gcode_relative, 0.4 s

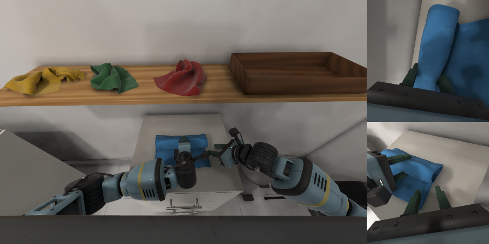R 460 -136 822, 51 50 -70, 69 -72 -1, 37. L 512 -2 793, 87 3 -49, -48 -2 -87, 46. Base. Head 0 49. Camera 186 0 1323, 66 0 -75, 0 -100 0

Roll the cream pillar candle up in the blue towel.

T2 G91 G1 X-0.1 Y0.1 Z4.0 A0.0 B0.1 C0.0 S67.6
